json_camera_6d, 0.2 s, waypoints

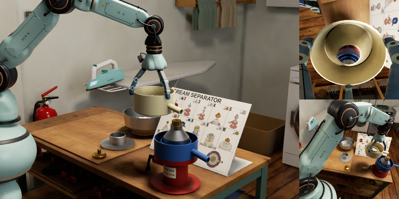R 17 -30 1621, 0 96 27, 99 -3 10, 142, tips 0 -86 144, 74 43 144, -74 41 144. Base. Camera 721, 0 -97 -26
{"arm": {"position": [0.017, -0.030, 1.621], "rotation": [-0.102, -0.272, 0.957, 0.995, -0.032, 0.097], "gripper": 0.142, "thumb": [0.000, -0.086, 0.144], "index": [0.074, 0.043, 0.144], "middle": [-0.074, 0.041, 0.144]}, "base": [0.000, 0.000, 0.000]}

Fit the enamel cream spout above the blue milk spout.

{"arm": {"position": [0.047, -0.031, 1.576], "rotation": [-0.101, -0.266, 0.959, 0.995, -0.037, 0.094], "gripper": 0.140, "thumb": [0.000, -0.067, 0.150], "index": [0.045, 0.027, 0.151], "middle": [-0.046, 0.025, 0.151]}, "base": [0.000, 0.000, 0.000]}
